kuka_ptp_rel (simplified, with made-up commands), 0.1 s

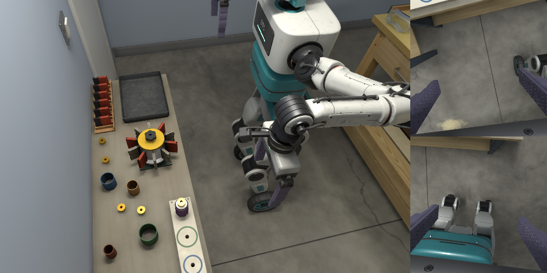R joints 134 25 -89 106 -45 97 -95, 299 -60 1199, 0 0 -100, 0 -100 0, 128. L joints 35 120 -25 100 116 -98 -3, 275 548 1127, 0 0 -100, 0 -100 0, 128. Torso joints 379. Base. Camera 517 889 1812, -12 -58 -80, -99 16 4

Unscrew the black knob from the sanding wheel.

L: PTP_REL {A1 0.12, A2 0.07, A3 -0.09, A4 0.03, A5 0.02, A6 -0.03, A7 -0.05}
SET_base({forward 0.0, left 0.0, turn_left 1.47})
